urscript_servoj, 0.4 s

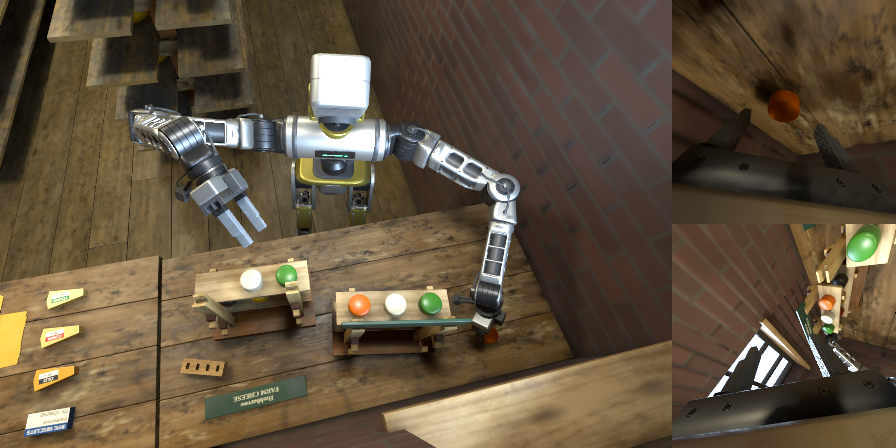R joints 142 55 -95 96 -60 65 133, 455 -159 537, 61 58 -54, -72 13 -68, 69. L joints 95 59 -112 75 -109 67 78, 545 493 84, 24 36 -90, -82 57 1, 88. Torso joints 407. Base. Camera 713 -15 1119, -43 3 -90, -2 100 4
servoj([2.4781, 0.9578, -1.6627, 1.6801, -1.0398, 1.1425, 2.3265]) # right
rq_move(95) # right
servoj([1.6613, 1.0254, -1.9501, 1.3005, -1.9013, 1.1711, 1.3650]) # left
rq_move(51) # left
set_torso([0.407])
set_base([0.000, 0.000, 0.0000])

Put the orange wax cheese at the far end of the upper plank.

servoj([2.4786, 0.9558, -1.6620, 1.6762, -1.0380, 1.1447, 2.3253]) # right
servoj([1.6494, 1.0091, -1.9745, 1.2621, -1.8874, 1.1300, 1.3542]) # left
set_torso([0.406])
